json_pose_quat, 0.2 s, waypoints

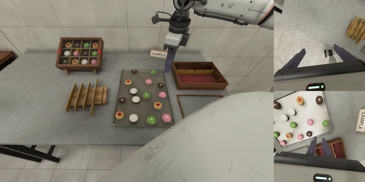R 407 -399 89, 0 -1 -100, 48 -88 1, 24. L 484 290 202, 0 0 -100, 0 -100 0, 128. Head -33 49. Camera 135 -43 411, 55 -36 -76, -55 -84 0
{"right": {"position": [0.407, -0.399, 0.089], "rotation": [0.007, 0.969, 0.247, -0.004], "gripper": 0.024}, "left": {"position": [0.484, 0.290, 0.202], "rotation": [0.000, -1.000, 0.000, 0.000], "gripper": 0.128}, "head": [-0.583, 0.858]}

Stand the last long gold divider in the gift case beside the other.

{"right": {"position": [0.425, -0.335, 0.091], "rotation": [0.000, 0.988, 0.157, -0.001]}, "left": {"position": [0.484, 0.289, 0.202], "rotation": [0.000, -1.000, -0.001, 0.000]}}
